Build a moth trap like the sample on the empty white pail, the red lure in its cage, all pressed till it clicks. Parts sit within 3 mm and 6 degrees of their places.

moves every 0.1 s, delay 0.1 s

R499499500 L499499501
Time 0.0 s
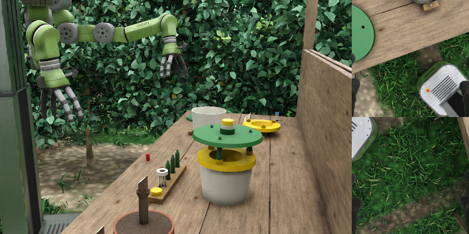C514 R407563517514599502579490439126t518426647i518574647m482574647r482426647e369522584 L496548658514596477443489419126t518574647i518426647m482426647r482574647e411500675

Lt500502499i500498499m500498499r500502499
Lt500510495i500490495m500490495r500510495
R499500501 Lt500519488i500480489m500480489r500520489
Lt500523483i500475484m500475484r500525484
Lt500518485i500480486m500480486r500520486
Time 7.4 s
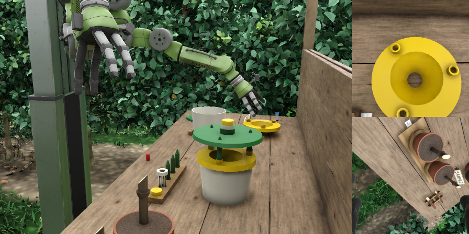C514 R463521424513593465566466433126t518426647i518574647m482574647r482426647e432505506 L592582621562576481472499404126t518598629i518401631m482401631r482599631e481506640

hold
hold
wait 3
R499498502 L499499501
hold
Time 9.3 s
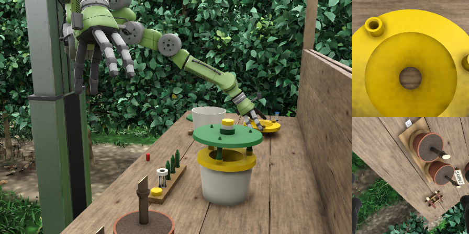C514 R463521424513593465566466433126t518426647i518574647m482574647r482426647e432505506 L593602617560578481470500404126t518598629i518401631m482401631r482599631e490512637

hold
L499499501t500497502i500503501m500503501r500497501
Lt500495504i500505503m500505503r500495503
Lt500495504i500505503m500505503r500495503
Lt500496503i500506503m500506503r500494503
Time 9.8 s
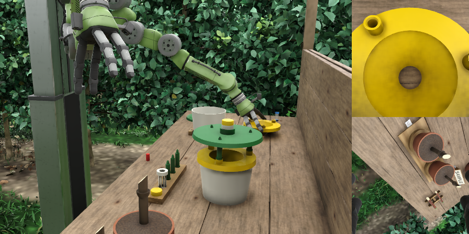C514 R463521424513593465566466433126t518426647i518574647m482574647r482426647e432505506 L593602617560577481470500404126t518595632i518404633m482404633r482596633e491512637

Lt500496503i500505503m500505503r500495503
Lt500497503i500505503m500505503r500495503
Li500505504m500505504r500498502
Lt500497503i500505504m500499500r500501500
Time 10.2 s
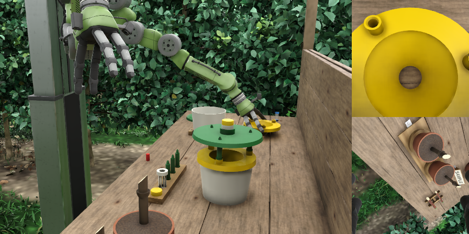C514 R463521424513593465566466433126t518426647i518574647m482574647r482426647e432505506 L593602617560577481470500404126t518591635i518410636m482409635r482591635e491512637

Lt500496503i500504503m500499499r500501499
Lt500495504i500501500
Lt500496502i500508504m500509505r500495503
Lt500488505i500523509m500523511r500482509
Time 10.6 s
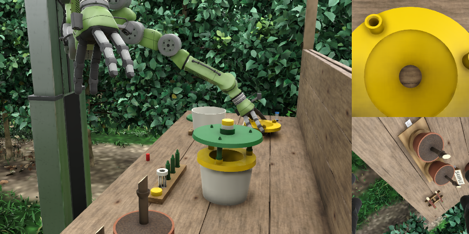C514 R463521424513593465566466433126t518426647i518574647m482574647r482426647e432505506 L593602617560577481470500404126t518588638i518412637m482409635r482592635e491512637

Lt500479507i500539512m500537513r500468512
Lt500475509i500542511m500536511r500466511
Lt500475509m500529509r500470510
Li500541510m500526508r500474509
Lt500476509i500539510m500525508
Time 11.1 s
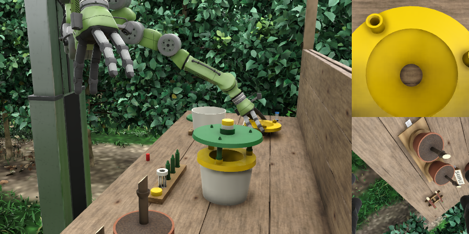C514 R463521424513593465566466433126t518426647i518574647m482574647r482426647e432505506 L593602617561577482470500404126t519586638i518416640m482421641r482582639e491512637

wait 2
L498493501e495503501
L497485501i500540511m500524508e487507502
L491474501i500541511
L480467502
